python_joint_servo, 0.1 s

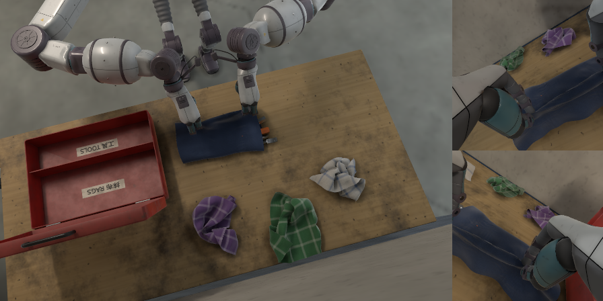R joints 124 47 -87 114 -129 75 -107, 793 -111 884, 8 5 -100, 100 0 8, 0, tips 21 50 151, 28 69 154, 6 64 152. L joints 108 41 -67 113 44 -85 65, 792 79 884, 9 -5 -99, -100 1 -9, 0, tips 22 -54 150, 30 -71 154, 5 -64 152. Torso joints 281. Base. Camera 1272 -104 2020, -29 6 -96, 30 95 -4
right.servo_j([2.168, 0.813, -1.514, 1.983, -2.250, 1.303, -1.876])
right.gripper.move(0.000)
right.move_thumb(0.021, 0.050, 0.151)
right.move_index(0.028, 0.069, 0.154)
right.move_middle(0.006, 0.064, 0.152)
left.servo_j([1.882, 0.708, -1.161, 1.973, 0.771, -1.489, 1.133])
left.gripper.move(0.000)
left.move_thumb(0.022, -0.054, 0.150)
left.move_index(0.030, -0.071, 0.154)
left.move_middle(0.005, -0.064, 0.152)
torso.move(0.281)
base.move(0.000, 0.000, 0.000)

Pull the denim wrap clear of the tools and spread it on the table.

right.servo_j([2.185, 0.795, -1.504, 1.937, -2.216, 1.305, -1.913])
right.move_thumb(0.025, 0.075, 0.140)
right.move_index(0.029, 0.049, 0.145)
right.move_middle(0.007, 0.059, 0.149)
left.servo_j([1.902, 0.691, -1.148, 1.926, 0.795, -1.488, 1.101])
left.move_thumb(0.025, -0.076, 0.140)
left.move_index(0.030, -0.051, 0.146)
left.move_middle(0.006, -0.059, 0.149)
